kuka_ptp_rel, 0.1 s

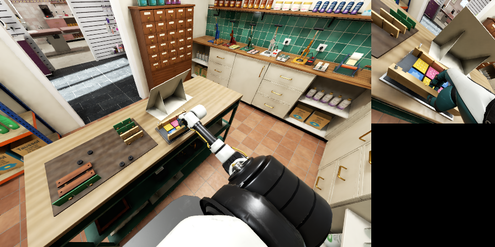R joints 10 32 95 30 -66 5, 499 -413 68, 2 0 -100, 100 -3 2, 11, tips 15 34 123, 24 60 125, 5 60 125, -10 43 56, -22 42 51. Torso joints 429. Base. Head -40 46. Camera 55 -57 693, 53 -45 -72, -64 -77 0

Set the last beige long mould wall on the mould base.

PTP_REL {A1 -0.03, A2 -0.24, A3 -0.46, A4 -0.13, A5 0.41, A6 -0.27}
GRIP(0.0)
